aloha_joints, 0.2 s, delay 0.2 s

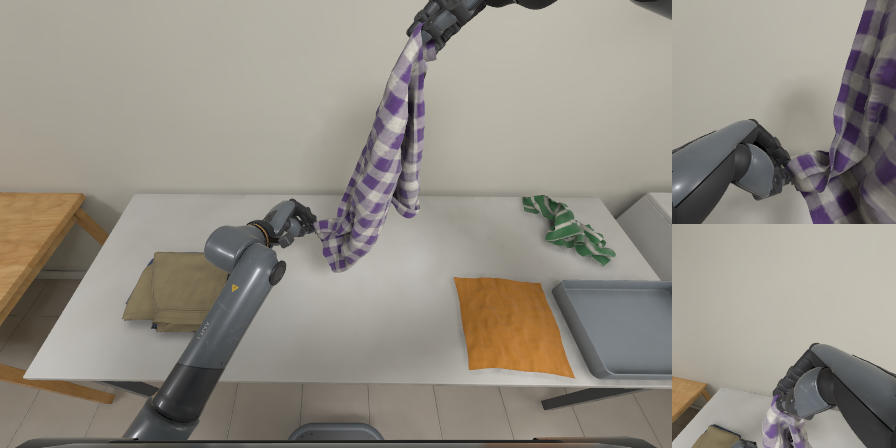R joints 67 90 -37 126 99 -51 78, 543 -109 1545, 1 71 -70, 100 -1 0, 0, tips 15 42 124, 24 50 125, 6 52 126, -13 48 121. L joints -4 13 -25 117 12 -47 41, 544 58 1143, 21 -58 -78, -97 -7 -22, 0, tips 14 -45 121, 24 -56 125, 6 -52 123, -13 -50 121. Torso joints 935. Base. Head 0 52. Camera 126 0 1683, 62 0 -78, 0 -100 0
[-0.072, 0.229, -0.437, 2.033, 0.209, -0.815, 0.712, 0.00, 0.014, -0.045, 0.121, 0.024, -0.056, 0.125, 0.006, -0.052, 0.123, -0.013, -0.050, 0.121, 1.176, 1.576, -0.643, 2.205, 1.720, -0.886, 1.362, 0.00, 0.015, 0.042, 0.124, 0.024, 0.050, 0.125, 0.006, 0.052, 0.126, -0.013, 0.048, 0.121, 0.935, 0.000, 0.000, 0.000, -0.001, 0.902]

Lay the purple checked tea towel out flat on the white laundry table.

[-0.077, 0.219, -0.496, 1.899, 0.221, -0.671, 0.804, 0.00, 0.020, -0.065, 0.111, 0.023, -0.039, 0.117, 0.006, -0.047, 0.121, -0.013, -0.050, 0.121, 1.177, 1.577, -0.642, 2.204, 1.722, -0.887, 1.362, 0.00, 0.021, 0.072, 0.110, 0.022, 0.032, 0.117, 0.006, 0.040, 0.120, -0.013, 0.048, 0.121, 0.935, 0.000, 0.000, 0.000, -0.003, 0.902]
